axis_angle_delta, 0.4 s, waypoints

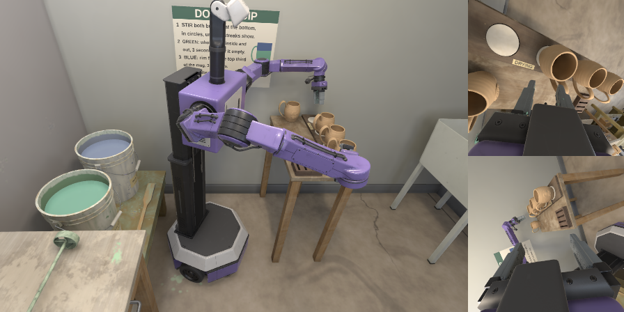R 593 -149 1093, -7 88 -47, 4 -46 -88, 94. L 463 597 978, 25 -25 -94, 56 -75 34, 44. Base. Camera 480 -963 1629, -26 76 -60, 93 36 5

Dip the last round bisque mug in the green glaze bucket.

right position: 0.0 0.0 0.0; rotation: -0.10 -0.61 0.79 0.1
left position: -14.2 5.5 -1.5; rotation: 0.46 0.50 -0.73 14.4
base: 0.0 0.0 0.0
